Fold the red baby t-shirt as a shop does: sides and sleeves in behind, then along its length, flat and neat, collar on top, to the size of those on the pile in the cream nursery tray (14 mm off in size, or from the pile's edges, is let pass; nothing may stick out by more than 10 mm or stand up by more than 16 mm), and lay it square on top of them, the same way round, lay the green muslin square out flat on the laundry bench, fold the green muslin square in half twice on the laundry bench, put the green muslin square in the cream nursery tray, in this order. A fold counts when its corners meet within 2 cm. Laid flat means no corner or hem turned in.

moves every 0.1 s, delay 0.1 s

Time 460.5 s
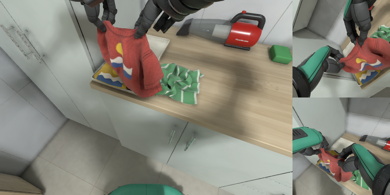C553 R495544336445583510518500598000t516544622i524557625m506555623r489543556l478542551e600518287 L470545346490595530448521417000t517455623i523438624m506445625r490457556l478458551e387525277 E500546

R500500500
hold
hold
hold
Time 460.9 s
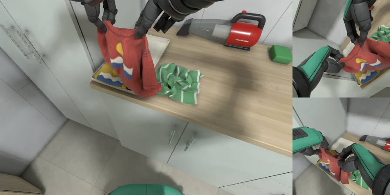C553 R495544336445583510518500598000t516544622i524557625m506555623r489543556l478542551e600517287 L470545346490595530448521417000t517455623i523438624m506445625r490457556l478458551e388525277 E500546

hold
hold
hold
hold
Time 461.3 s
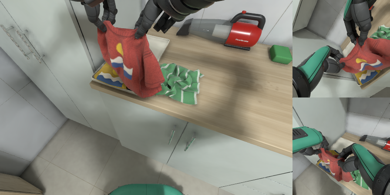C553 R495544336445583510518500598000t516544622i524557625m506555623r489543556l478542551e600517287 L470545346490595530448521417000t517455623i523438624m506445625r490457556l478458551e387525277 E500546

hold
hold
hold
hold
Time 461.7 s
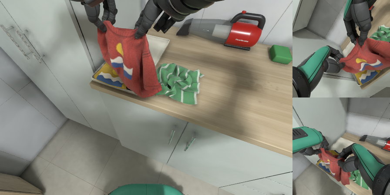C553 R495544336445583510518500598000t516544622i524557625m506555623r489543556l478542551e600517287 L470545346490595530448521417000t517455623i523438624m506445625r490457556l478458551e387525277 E500546

hold
hold
hold
hold
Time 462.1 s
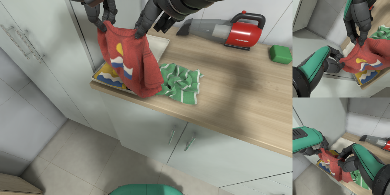C553 R495544336445583510518500598000t516544622i524557625m506555623r489543556l478542551e600517287 L470545346490595530448521417000t517455623i523438624m506445625r490457556l478458551e388525277 E500546

hold
hold
hold
hold
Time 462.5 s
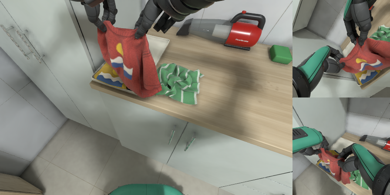C553 R495544336445583510518500598000t516544622i524557625m506555623r489543556l478542551e600517287 L470545346490595530448521417000t517455623i523438624m506445625r490457556l478458551e387525277 E500546

hold
hold
hold
hold
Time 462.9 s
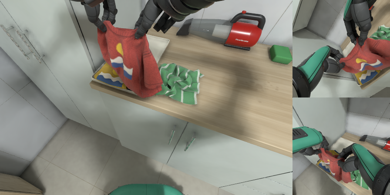C553 R495544336445583510518500598000t516544622i524557625m506555623r489543556l478542551e600517287 L470545346490595530448521417000t517455623i523438624m506445625r490457556l478458551e387525277 E500546

hold
hold
hold
hold
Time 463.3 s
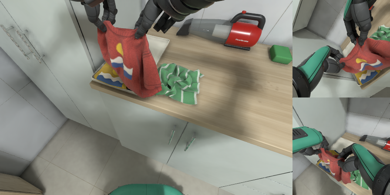C553 R495544336445583510518500598000t516544622i524557625m506555623r489543556l478542551e600517287 L470545346490595530448521417000t517455623i523438624m506445625r490457556l478458551e387525277 E500546

hold
hold
hold
hold
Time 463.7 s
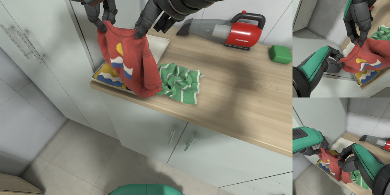C553 R495544336445583510518500598000t516544622i524557625m506555623r489543556l478542551e600517287 L470545346490595530448521417000t517455623i523438624m506445625r490457556l478458551e387525277 E500546

hold
hold
hold
hold
hold
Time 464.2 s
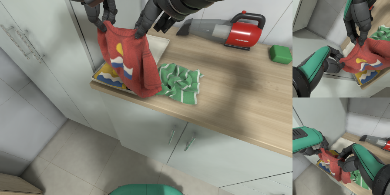C553 R495544336445583510518500598000t516544622i524557625m506555623r489543556l478542551e600517287 L470545346490595530448521417000t517455623i523438624m506445625r490457556l478458551e387525277 E500546

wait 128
L500499499
R501496499501499500500 L500495499501499499500
R502492499502498500500 L501491498501498499500
R504489499502497500500 L502489496501497499500
R505487499502497500500 L503488496502497499500
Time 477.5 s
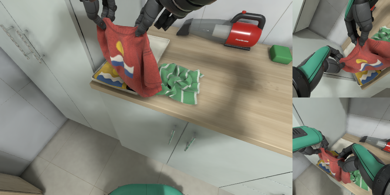C553 R495542336445583510516499599000t516544622i524557625m506555623r489543556l478542551e601517287 L471542345490595531450522416000t517455623i523438624m506445625r490457556l478458551e388525277 E500546

R505486499503497501500 L504487496502497499500
R505486498503496501500 L504485495502497498500
R506485498503496500500 L505484494503496498500
R506484498503496500500 L505485494503496498500
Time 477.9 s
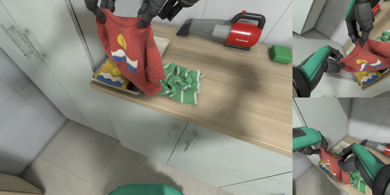C553 R498537335444582510510495599000t516544622i524557625m506555623r489543556l478542551e603517284 L472536343491594534454526415000t517455623i523438624m506445626r490457556l478458551e389523278 E500546

R507485498503496500500 L506485493502496498500
R508485497503495500500 L506484493502495498500
R509485497503494500500 L507484492503495498500
R509485497503494500500 L508485491503494498500
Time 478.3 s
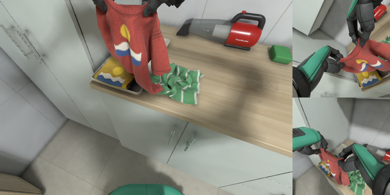C553 R501530334443582510503490599000t516544622i524557625m506555623r489543556l478542551e607516281 L475529341492593537461531413000t517455623i523438624m506445626r490457556l478458551e391520280 E500546

R510485497504494500500 L509486491503494498500e509488507
R510486497504494500500 L510486491503494498500e510487506
R510487496503493499500 L509487491503494498500
R511488497503494499500 L509488490502494498500
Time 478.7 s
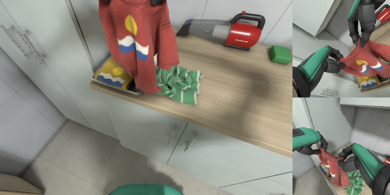C552 R505524333442581509494484599000t516544622i524557625m506555623r489543556l478542551e610517277 L479523337491591540471536412000t517455623i523438624m506445626r490457556l478458551e395515283 E500546

R510488497503494500500 L510488490502494499500
R510489496502494500500 L510489491502495499500
R510490496502495499500 L510491491502495498500
R510491497503496500500 L509492491502496498500
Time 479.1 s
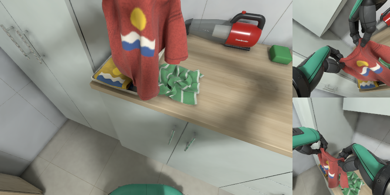C553 R510519331442581507485481597000t517544622i524557625m506555623r489543556l478542551e614518273 L483518333490590542479540411000t517455623i523439624m506445626r490457556l478458551e400511286 E500546

R508493497502496500500 L508493492502497499500
R507494497501496499500 L506494494501497499500
L503496497
L501499499500499500500
